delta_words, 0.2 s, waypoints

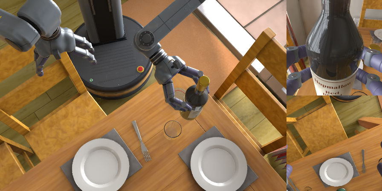R -247 894 431, 0 100 0, 97 0 24, 151, tips 22 -87 176, 22 87 176, -22 87 176, -22 -87 176. L 185 1005 339, 66 34 -67, -71 0 -70, 69, tips 22 44 176, 22 -44 175, -22 -45 175, -22 45 175. Camera 1282, 1 94 33, 100 -1 0

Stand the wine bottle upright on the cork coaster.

R left 1 away 1 tipaway 0 L left 1 down 11 away 42 ccw 2 close 15t500466490i500549483m500549483r500452483
